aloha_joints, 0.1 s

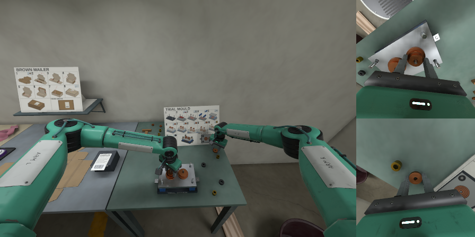R joints 81 30 -115 62 -83 60 -110, 709 -283 15, 0 0 -100, 62 79 0, 34. L joints 84 22 -107 106 78 -73 48, 493 35 103, 0 1 -100, 62 79 1, 45. Torso joints 713. Base. Camera 145 -2 719, 81 -1 -59, -1 -100 0
[1.466, 0.391, -1.876, 1.850, 1.367, -1.273, 0.839, 0.41, 1.413, 0.523, -2.013, 1.080, -1.448, 1.049, -1.918, 0.31, 0.713, 0.000, 0.000, 0.000]

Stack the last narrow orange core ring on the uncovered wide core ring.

[1.475, 0.395, -1.868, 1.862, 1.375, -1.283, 0.843, 0.41, 1.424, 0.530, -2.012, 1.093, -1.448, 1.057, -1.914, 0.00, 0.713, 0.000, 0.000, 0.000]
